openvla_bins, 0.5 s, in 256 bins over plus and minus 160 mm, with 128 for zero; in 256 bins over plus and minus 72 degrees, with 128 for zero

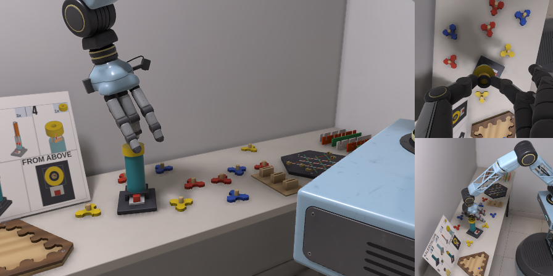R -190 -21 855, 21 87 44, 55 26 -79, 20, tips 0 -23 175, 30 95 176, 0 20 177, -30 103 173. Camera 424, -2 -96 -30

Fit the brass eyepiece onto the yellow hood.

128 138 131 128 128 127 9 128 128 128 128 128 128 128 128 128 128 128 128
